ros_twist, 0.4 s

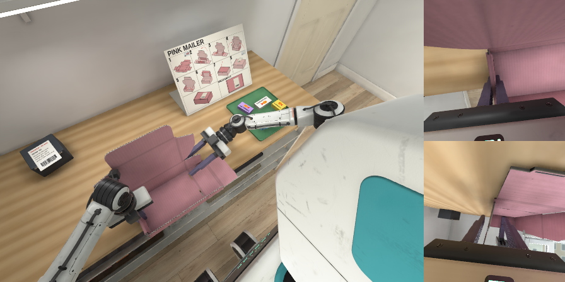R 489 -73 45, 9 92 -38, -100 10 0, 55. L 448 162 22, 0 0 -100, -10 -99 0, 9. Base. Camera 189 92 744, 40 -38 -84, -65 -76 3

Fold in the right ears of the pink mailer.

right_twist: {linear: {x: -0.061, y: -0.094, z: 0.005}, angular: {x: -0.61, y: 0.06, z: -0.01}}
right_gripper: {position: 0.055}
left_twist: {linear: {x: 0.000, y: 0.000, z: 0.000}, angular: {x: 0.00, y: 0.00, z: 0.00}}
left_gripper: {position: 0.000}
cmd_vel: {linear: {x: 0.000, y: 0.000}, angular: {z: 0.000}}
